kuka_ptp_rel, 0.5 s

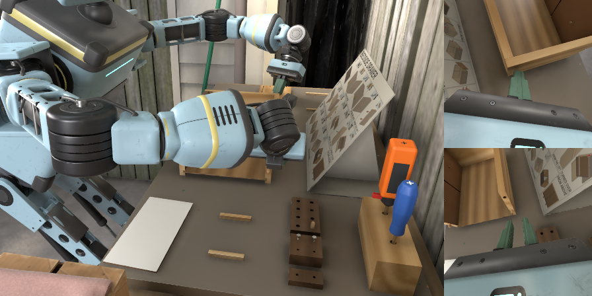R joints 126 45 -99 80 -45 62 -68, 602 -171 140, 1 71 -70, 100 -1 1, 20. L joints 127 42 -100 66 133 -90 83, 575 248 133, -29 -53 -80, -87 48 -1, 0. Torso joints 345. Base. Camera 618 -916 551, -16 87 -46, 98 18 0

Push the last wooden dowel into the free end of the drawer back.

R: PTP_REL {A1 7.95, A2 -15.32, A3 -11.72, A4 -19.67, A5 -16.66, A6 15.56, A7 2.57}
L: PTP_REL {A1 1.29, A2 -0.64, A3 -2.20, A4 0.23, A5 1.55, A6 0.96, A7 -0.02}
SET_torso({t1 1.4})
